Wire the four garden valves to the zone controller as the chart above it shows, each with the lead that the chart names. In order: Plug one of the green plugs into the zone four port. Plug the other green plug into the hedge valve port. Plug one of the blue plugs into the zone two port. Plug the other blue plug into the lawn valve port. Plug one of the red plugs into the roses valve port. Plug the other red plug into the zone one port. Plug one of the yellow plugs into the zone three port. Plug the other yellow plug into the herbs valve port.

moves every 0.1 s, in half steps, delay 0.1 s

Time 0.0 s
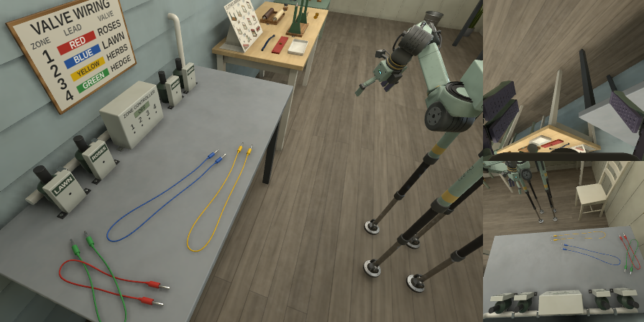C547 R633631475493593535406506466120e692597521

hold
B501501500
B503503500
B507507500
B511511500
B514515500
B517518501
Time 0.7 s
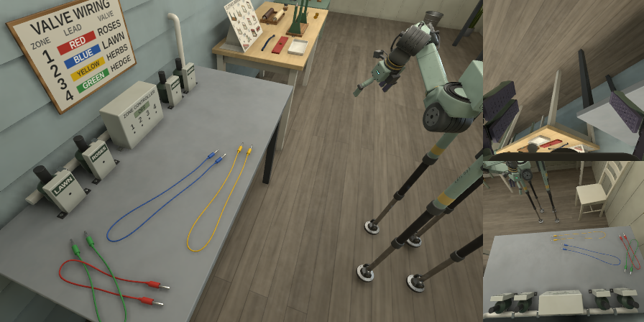C547 R630631473493593535406506466120e688597519

B520521501
B523525500
B526527500
B529530501
B531532501
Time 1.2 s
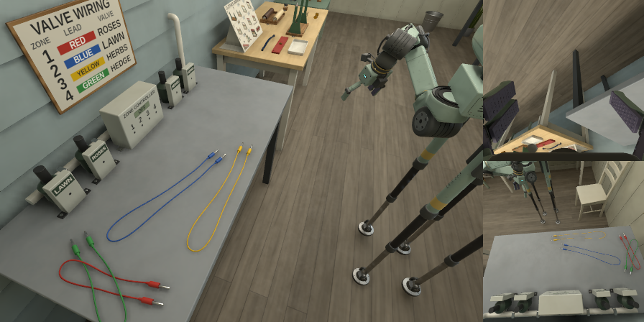C547 R615631465493593535406506466120e673597512

B533535501
B535537501
B537539501
B539541500
B541543500
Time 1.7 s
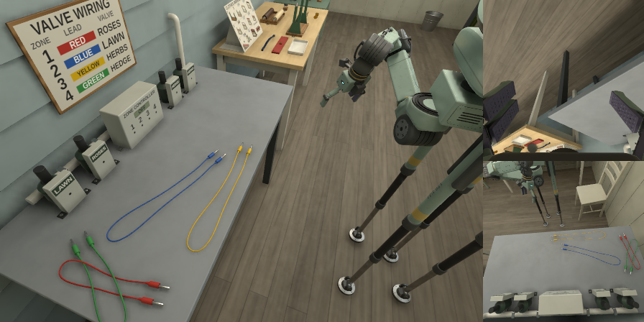C547 R591631453493593535406506465120e650597499

B541543501
B542544501
B542544501
B543545501
B543545501
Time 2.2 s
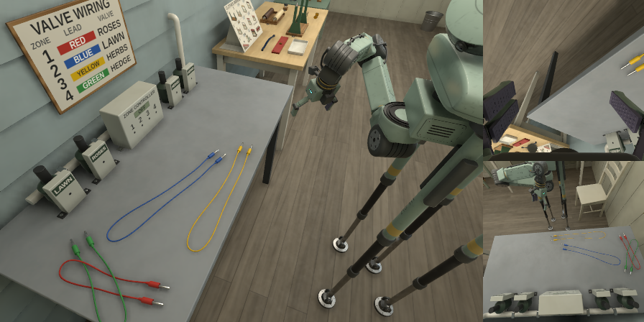C547 R562631437493593535407506465120e620597484

B543545501
B542545501
B541543501
B540542501
B539541501
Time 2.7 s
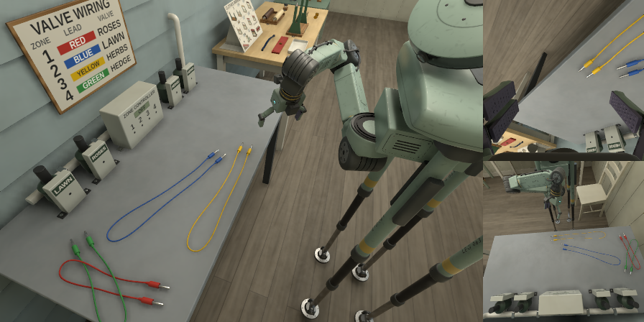C547 R532631421493593535407506465120e590597469

B538540501
B536537501
B534535500
B531532500
B528530501
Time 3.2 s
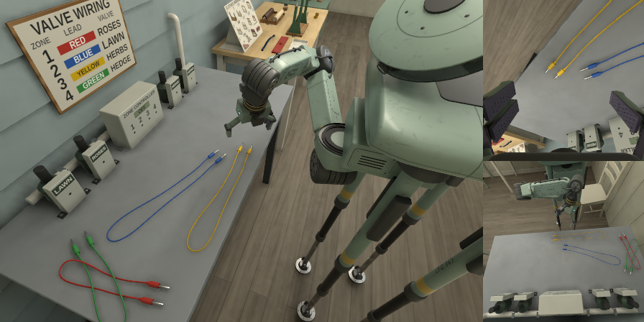C547 R507631408493593535407506464120e565597455

B526527501
B522524500
B520521500
B516517501
B513513501
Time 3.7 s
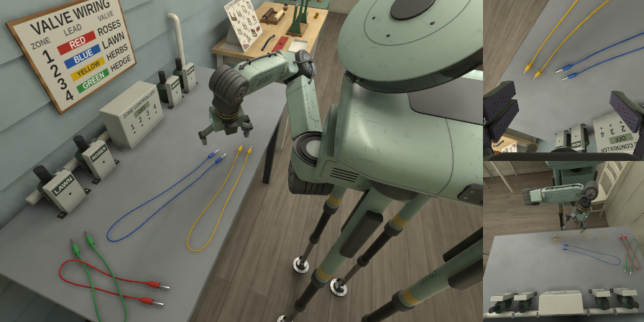C547 R489632399493593535407506464120e548597446

B510510500
B506507500
hold
hold
hold
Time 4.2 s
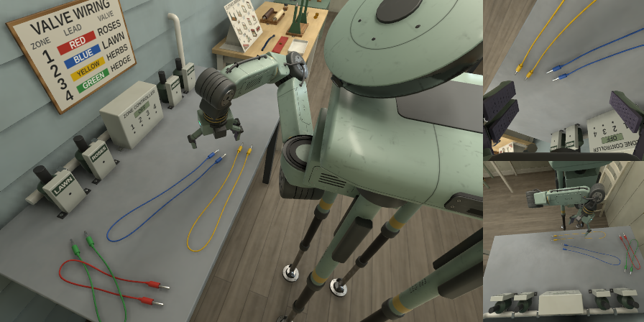C547 R483631395493593535407506464120e541597443

hold
hold
R487500491500500500460e498480490
R472500480496504502460e486468482
R451502465485520505460e466472484
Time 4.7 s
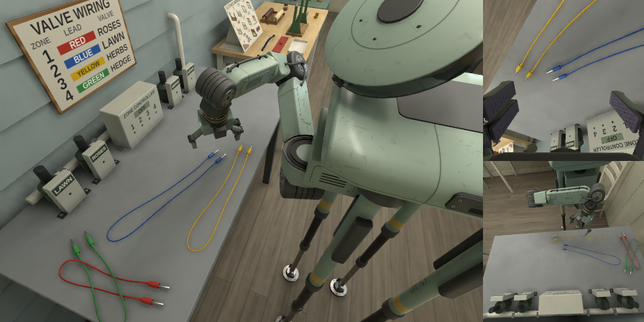C547 R483631395493593535407506464119e541596442

R433504454472536507460e454480486
R426506451465554515460e462486488
R428506452462566522460e476498494
R429508450464574529460e472518505
R432510450468574533460e461538514
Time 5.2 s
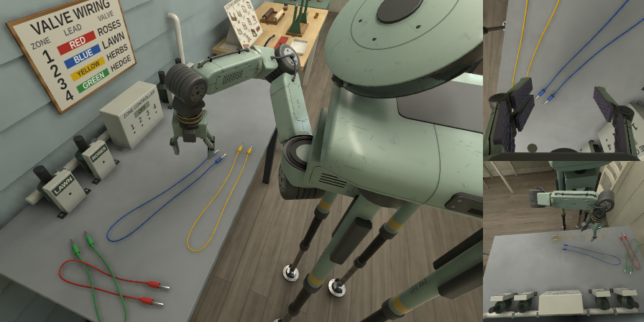C547 R466633383492599514400492502080e532590438

R430512449474576536460e450542512
R433512449475574534466e442542505
R433514446471574536500e443540501
R430516446468574536500e446536498
R430518446463572536500e456522493
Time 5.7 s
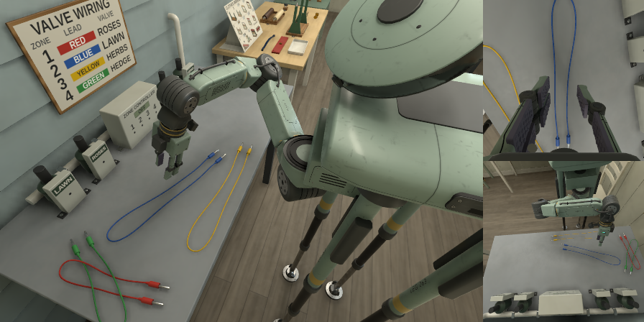C547 R448636370467595503431474568034e519600440

R433518449458568535500
R436518449454566534500
R433518449451564528500
R430520446451564510500
R427518446454566489500
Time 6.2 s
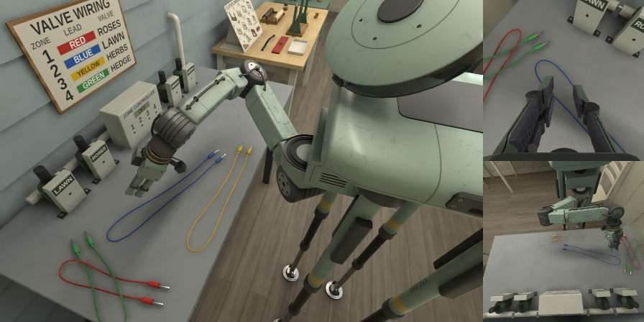C547 R430641356442581498493497600028e507603436

R426516448464566468500e386512423
R428516452474564453500e378518403
R429522450484564446500e385508382
R430526452493560448500e400502371
R432530450499542459500e420502376
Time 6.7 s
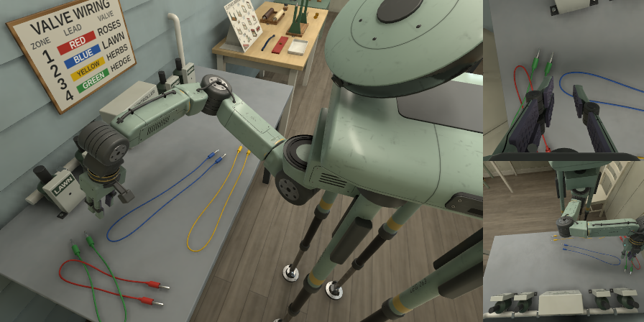C547 R410646342469595503554515583027e479605414

R441534455503522473500e442504393
R460530473502510489500
R478524486
R493514496
hold
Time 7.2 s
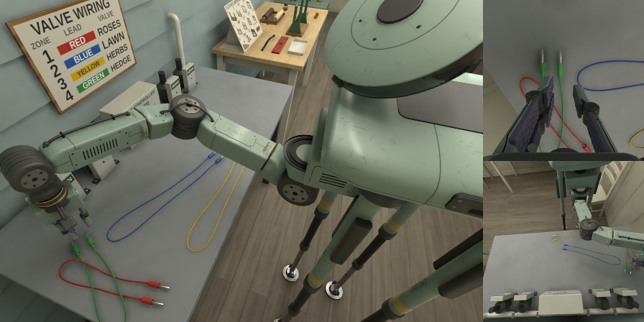C547 R397654333494599508573500568028e465607391

hold
hold
R497510500
R494520498
R493534496501502499500
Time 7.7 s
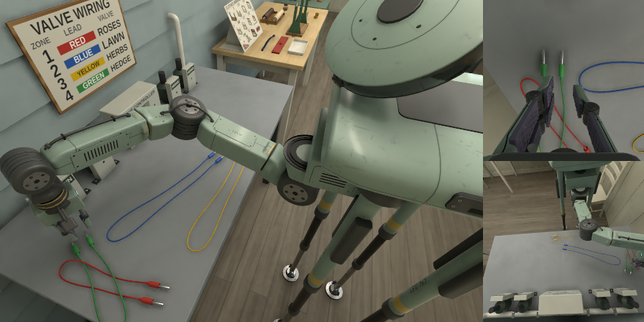C547 R397655333492599508573500569028e465608391

R494542498
R499548499500502500500
R500546500499502501500e498516509
R500542500
R500534500500502500500
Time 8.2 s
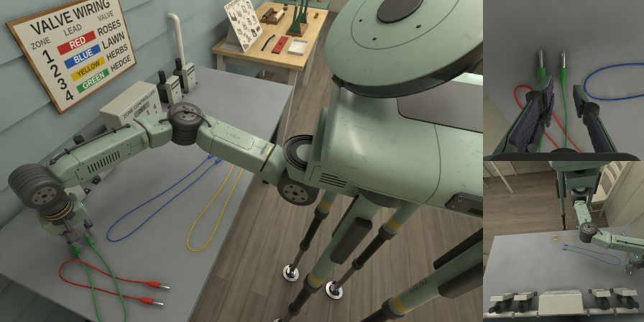C547 R396666332493599508574500567027e463613391

R500524500
R500516500
hold
R500502500
hold
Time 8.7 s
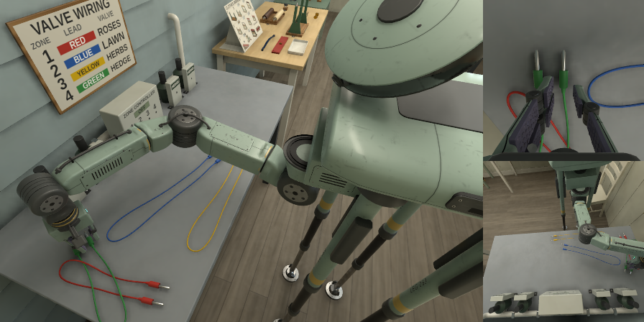C547 R396672332493599508574500567027e463616392

hold
R500502500
R500506500
R499510501
R499512501
R500512500
R500512500
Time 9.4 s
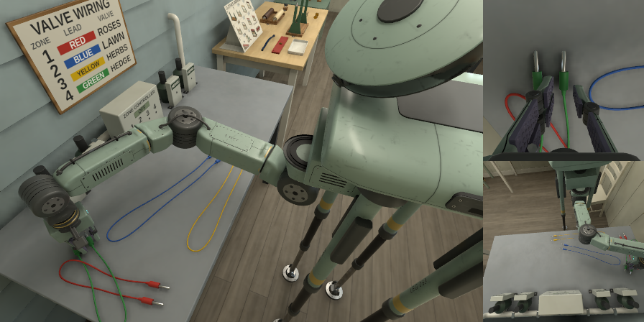C547 R396674332493599508574500567027e463617392

R500512500
R500510500
R500508500
R500506500
R500504500
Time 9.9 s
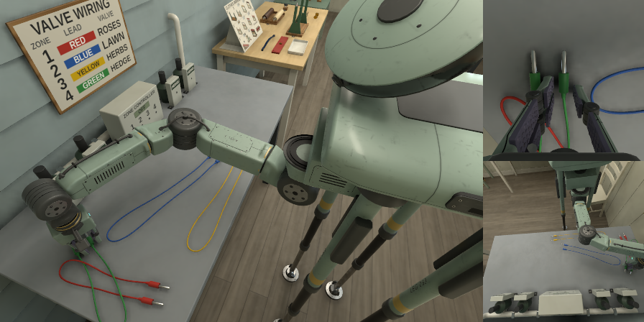C547 R396677332493599508574500567027e462619392

R499504501
R499506501
R500500500
hold
hold
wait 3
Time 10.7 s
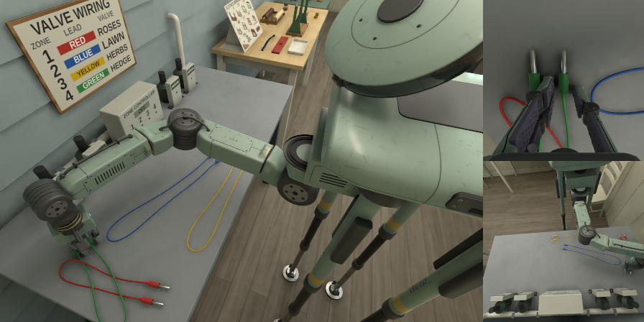C547 R396677332493599508574500567027e462619393

R500500500500500500479
hold
hold
hold
hold
hold
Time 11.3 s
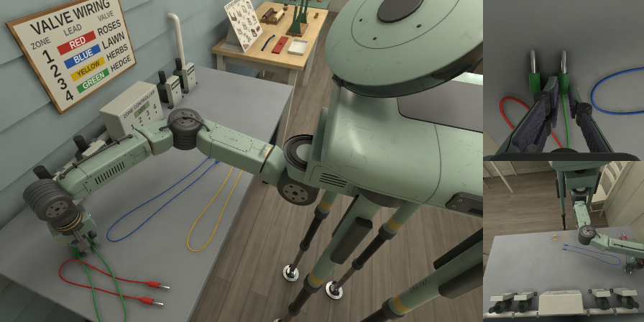C547 R396677332493599508574500567013e462619393

hold
hold
R502486507
R505470515499500501500
R517454539497498513500
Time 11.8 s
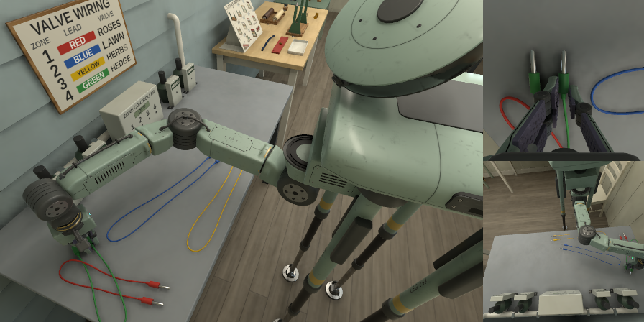C547 R396676333493599508574500567013e463619393

R528450565493496526500
R536456583491494543500e590478636
R541468590494490558500e617486646
R544478589498488562500e630498634
R545480594505488558500e634508614
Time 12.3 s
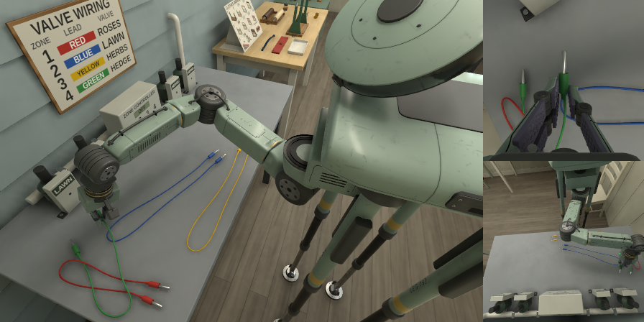C547 R403665350462592502567526570013e481613421

R546482602514490536500e623502585
R547482613521492516500e611488558
R544484619527494503500e602478542
R544486619528496495500e595476531
R543490621528496493500e593474521
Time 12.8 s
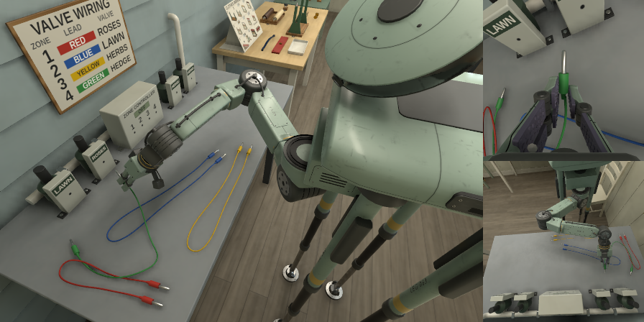C547 R415660379436576508550534580013e514612442

R543492623529496491500e592478517
R543494623528496490500e589482512
R540496621528496490500e583482506
R540498624526496488500e579482501
R537500621525496487500e568488499
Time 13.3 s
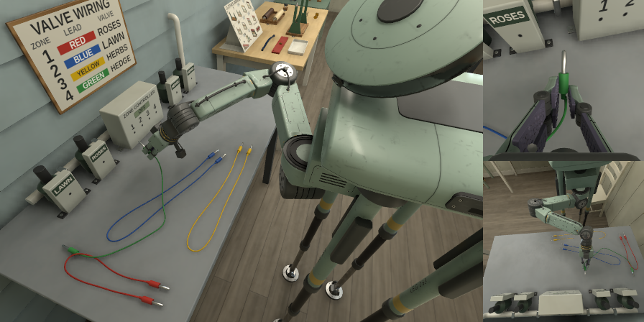C547 R427658411441577525548509588013e538607447

R536504623523494483500e561492498
R534506621517494478500e545490494
R527506615499494465500e512488495
R521506609483492453500e473496500
R513508603469490448500e439508505
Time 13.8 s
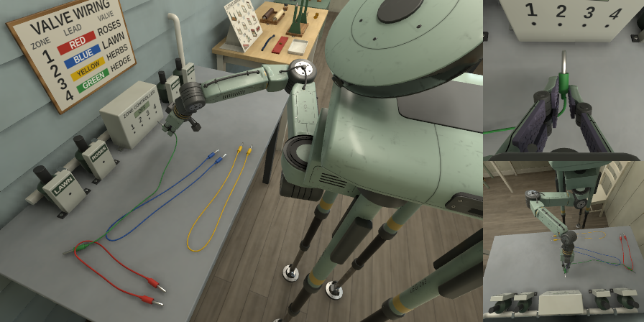C547 R436659444455583533542487590013e551604446

R506512596463492451500e415520505
R493518587469494462500e405524502
R480522571480496477500
R476518548491498489500
R476512527
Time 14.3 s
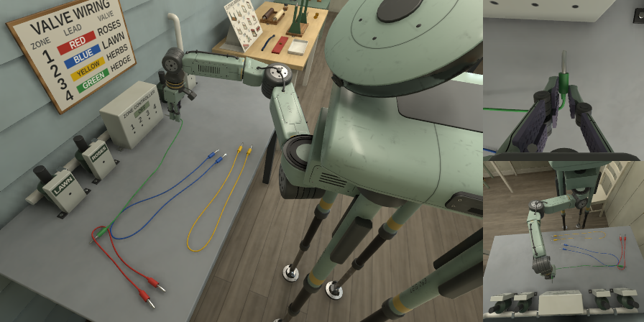C547 R436662469489599504532500595013e531610446

R484504509
hold
hold
hold
hold
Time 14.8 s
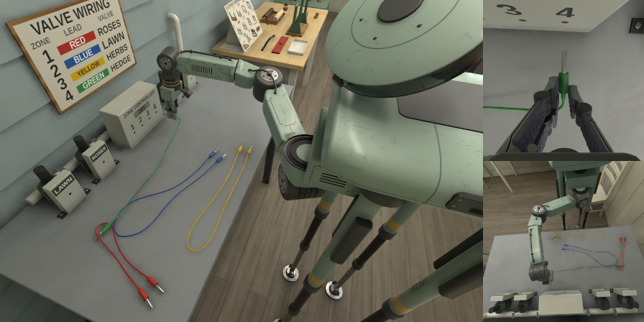C547 R433664472490599503532500595013e525612446

hold
hold
R487500502
R475500507500502500500
R469502508
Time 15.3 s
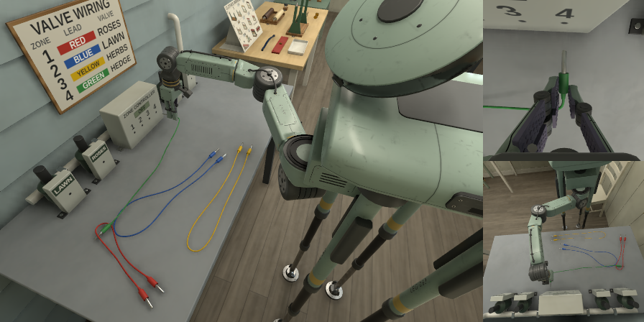C547 R432664472490599503532500595013e524612446

R474502509
R479500508
R485498505501500501500
R489500504
R490500505
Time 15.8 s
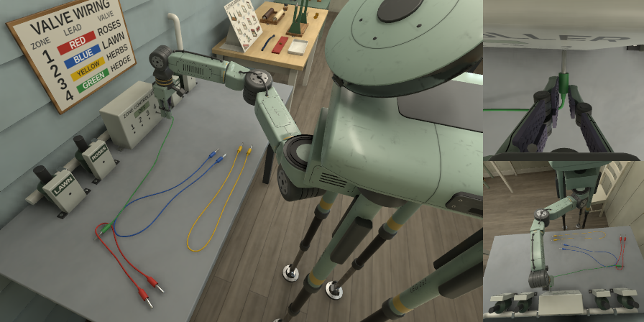C547 R425664474490599503533500594013e517613444

R490500505
R492500503
hold
hold
hold
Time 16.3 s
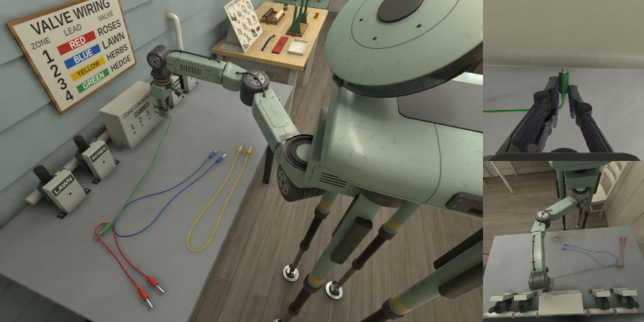C547 R423664475490599504533500594013e514614443

R489500504
R478498507
R469500508e462496482
R468500509
R469500508
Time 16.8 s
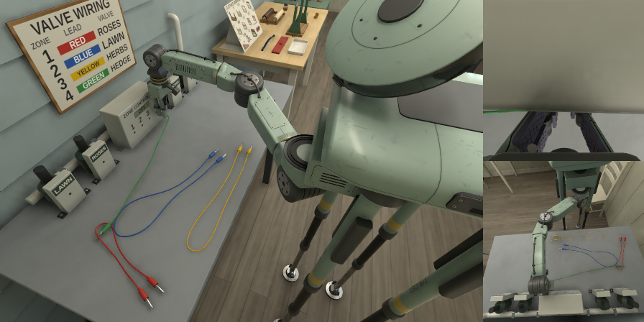C547 R420664476491600503533500594013e509614441

R469500508
R478500504
hold
hold
hold
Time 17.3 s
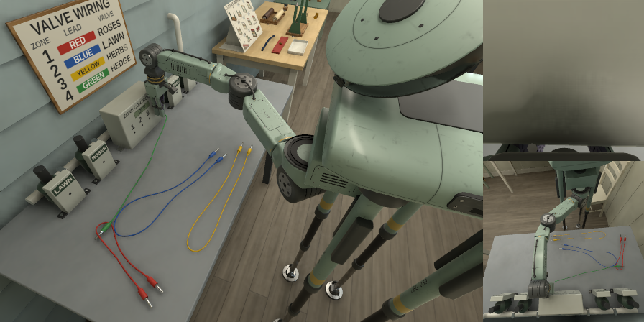C547 R418664477492600503533500594013e504614438

hold
R493500502
R501500501
R501500501
hold
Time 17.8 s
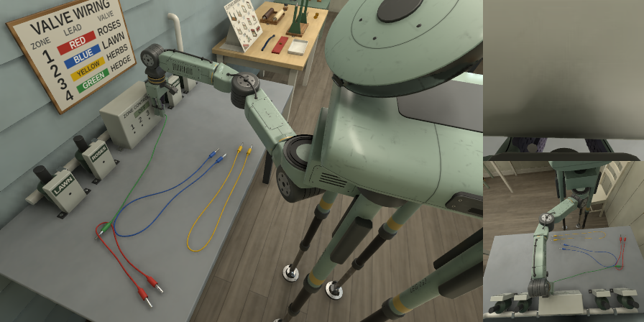C547 R418664477490599504533500595013e506614440

R500500500
hold
R501500501500500500515
R500500500
R499500501
R500500500
R501498499
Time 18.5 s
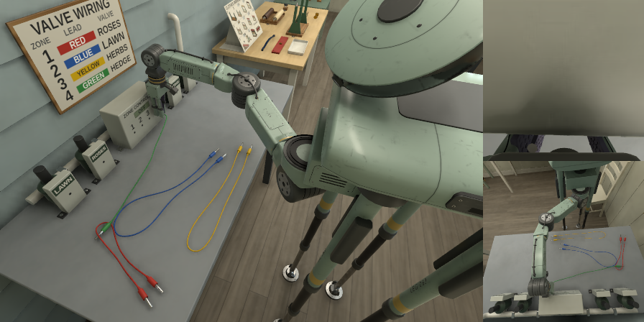C547 R418664477490599504533500594025e507614440

R509488492
R516476482501500501500
R522464458509498508500
R521460431515494516500e589456520
R518468422524486524500
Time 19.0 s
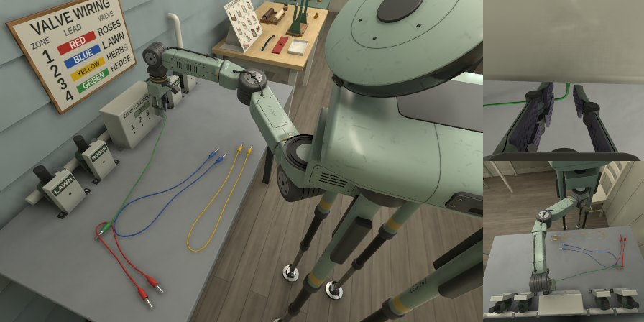C547 R421659472487599507532498595028e514611442

R512482420533480529500e597482517
R506490417537476533500e586508517
R501490405542470537500e579504511
R495490394539464532500e554492502
R490494382529458515500e515488498
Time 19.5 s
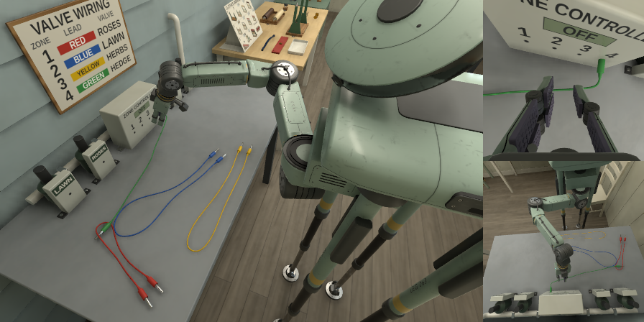C547 R424654450457585532518474595028e539606446

R485498378520456502500e483514504
R483500378517456493500e459522504
R480502378514456491500e452506497
R479502382512456492500e448490489
R479504382514456493500e445488486
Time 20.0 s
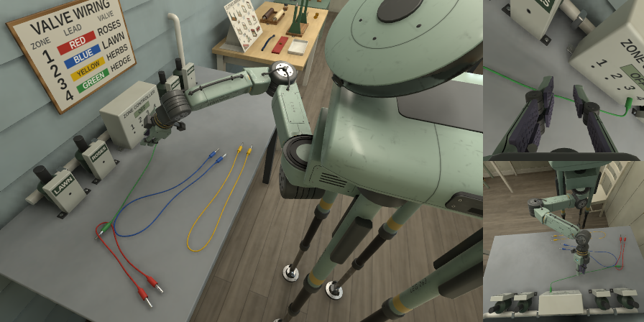C547 R420653418441576527482455588028e534607446

R477508378515454495500e438486483
R474510381514454493500e431496482
R473510383511456491500e418526484
R472512390507458480500e408526474
R470512398502458459500
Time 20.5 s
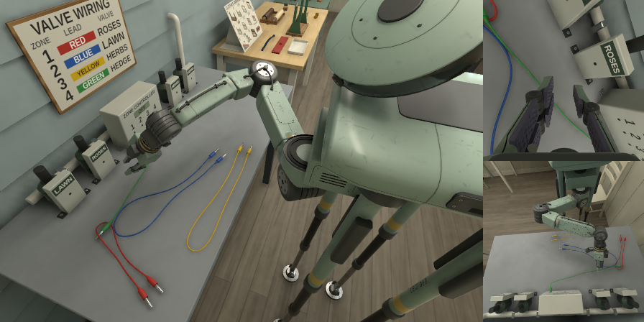C547 R414655386438578512446447566028e516606441

R469510406495460442500
R467512407490464433500
R469516414489470437500
R474522421493482454500e401518410
R479524433495492472500e432514429
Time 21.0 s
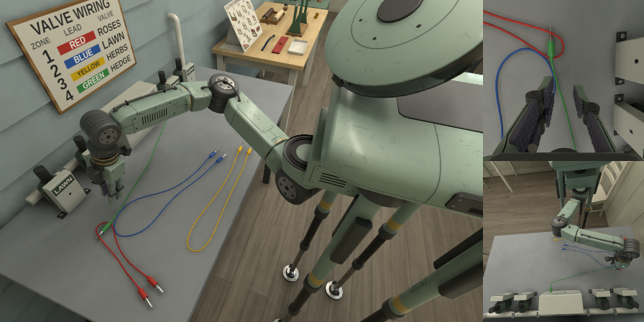C547 R405658360483598493410488542028e484610422

R487522457
R493518478
hold
R500502500500500500500
hold
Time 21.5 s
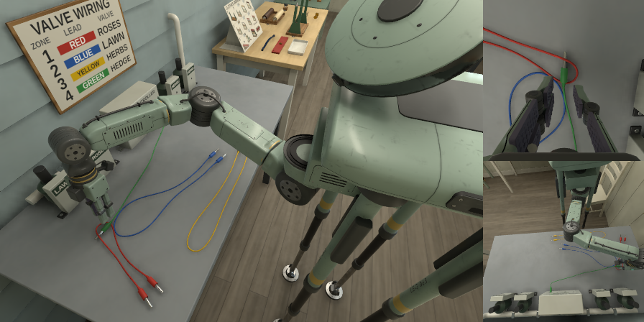C547 R402663349496599490408500539028e474612412

hold
R500510503501502501500
R502522504503504500500
R500536503504506498500
R500542500505508497500
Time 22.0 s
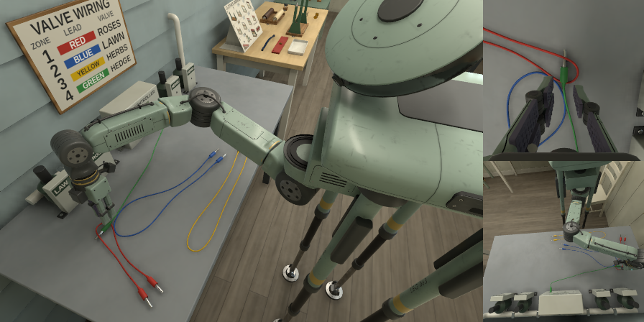C547 R402666350496600492409500540028e474613412

R501544499505506497500e494510495
R500538500e499506499
R500526500e499510501
R500516500500500500479
R500508500
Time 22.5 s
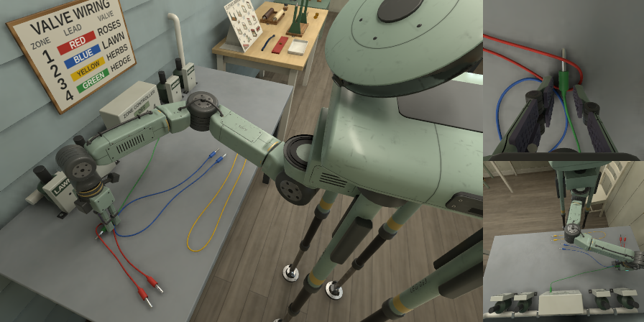C547 R402676350498600495410500543028e473617411

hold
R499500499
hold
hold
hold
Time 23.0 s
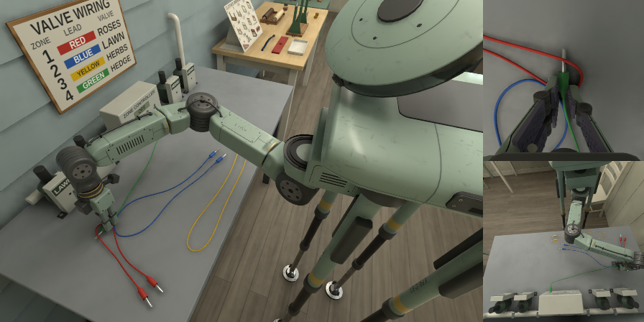C547 R402677350498600495410500543013e473617411

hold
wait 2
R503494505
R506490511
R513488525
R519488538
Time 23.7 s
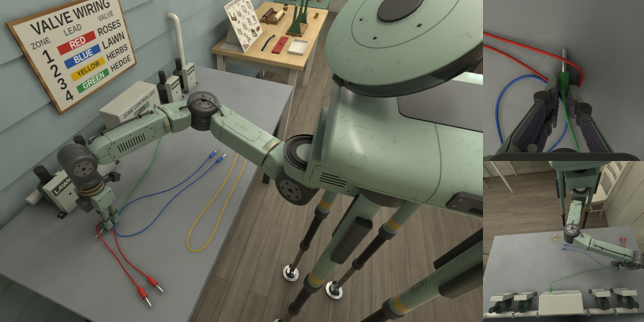C547 R403675351497600495410500543013e473617412

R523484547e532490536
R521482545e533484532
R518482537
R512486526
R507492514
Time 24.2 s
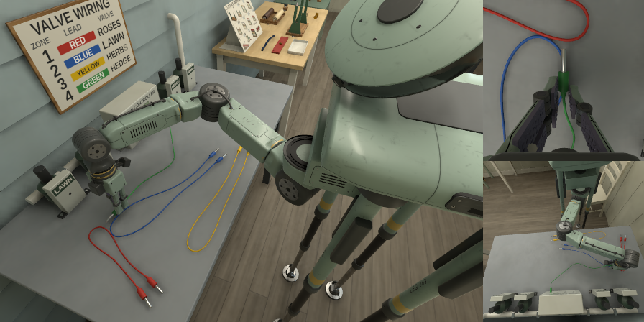C547 R408671362497600495410500543014e481614421

hold
hold
hold
R502484504
R507470514500500503500
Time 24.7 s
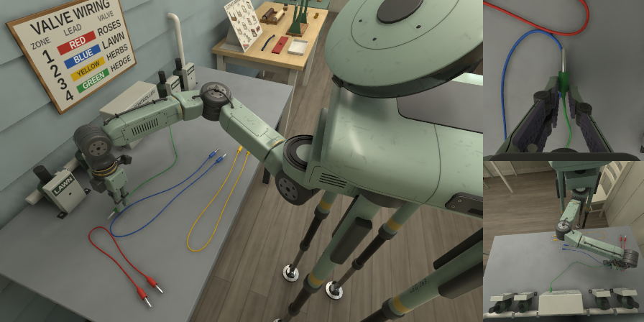C547 R409670363498600495410500543013e482614422

R515456540502502513500
R527454566506506527500e576470556
R533462580511512545500e612464573
R536472583515520559500
R538482581514524563500
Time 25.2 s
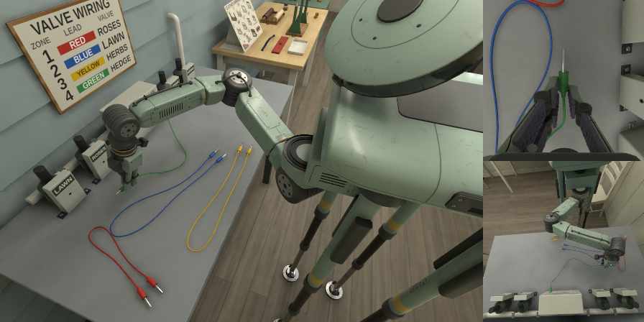C547 R415660378472596502416474548013e498607433

R539486583511528560500
R540486594507530544500e620506539
R540486605502534525500e602508526
R540488615496536510500e590508519
R538492617493536505500e579506511
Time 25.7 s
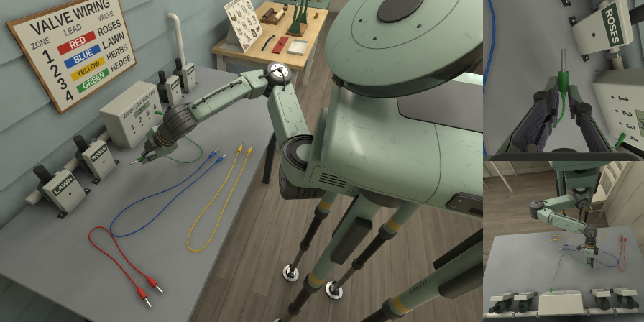C547 R425656404439577521450442565013e531607446

R538494620495538503500e570506506
R538494620495538503500e564508503
R537496618493538502500e560508502
R535498617493536505500e551512500
R536502620493536505500e548516500
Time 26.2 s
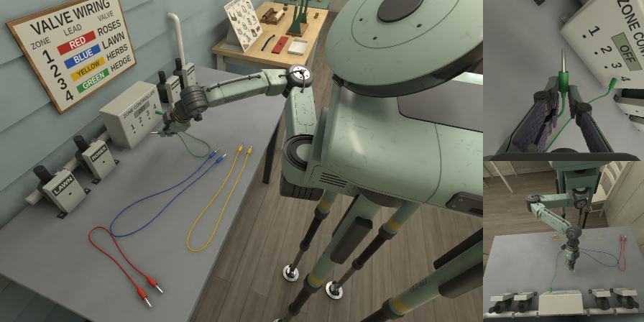C547 R436654436447577536477446581013e550610448

R534504621492536506500e541516499
R533504617493536507500e533516499
R533506620493536507500e527518500
R533508620493536507500e518518500
R528510619492536503500e503514503
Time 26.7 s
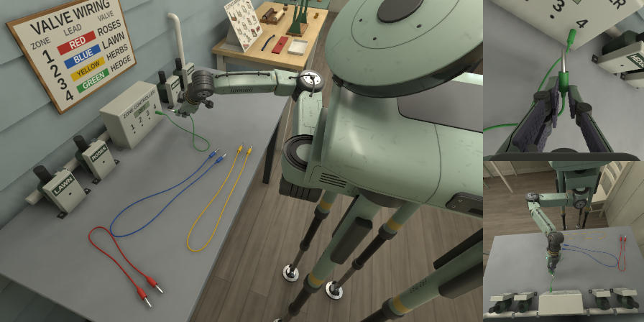C547 R445655468456577546509453588013e561615448

R524512615491540486500e458492505
R517514611489542467500e411470504
R506516604493540454500e372466499
R500516596497534452500e356482493
R488518583499524462500e367500487
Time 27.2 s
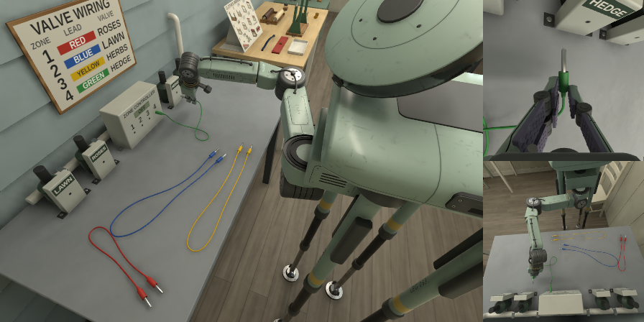C547 R450660499494587549529454584013e545612448

R477522568498512475500
R473518546502504486500
R474510520502500494500
R483502504
hold
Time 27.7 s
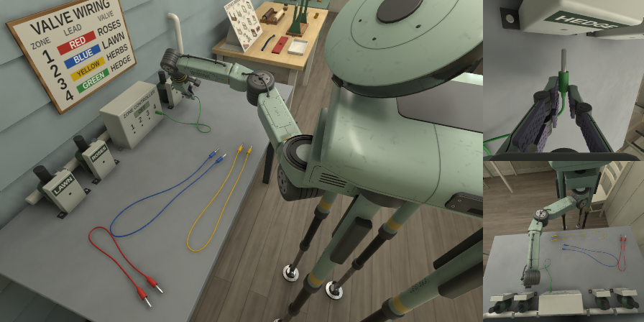C547 R445664512513587548529450582013e520615445

hold
hold
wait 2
R488500505
R476500509
R478500507
